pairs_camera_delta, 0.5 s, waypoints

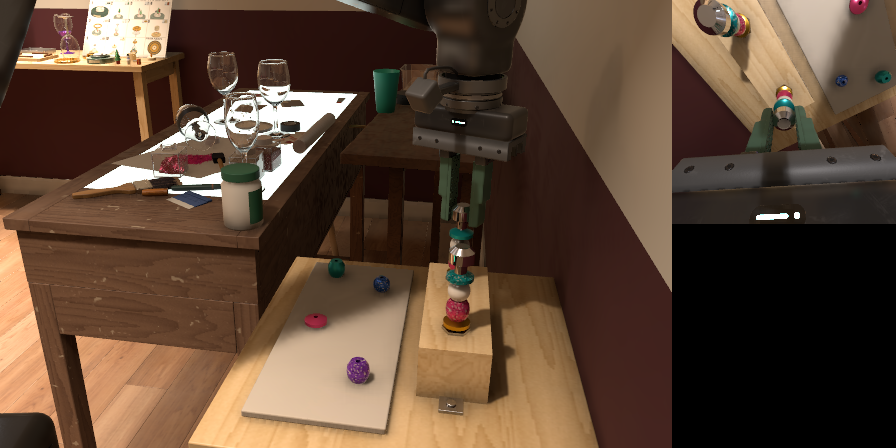R 143 -14 706, 1 92 39, -79 -23 57, 24. Camera 1204, 0 -92 -38

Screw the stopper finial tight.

position x=+0 y=+0 z=+0 rotation rx=-0.1 ry=-5.2 rz=-2.0 grip=+11
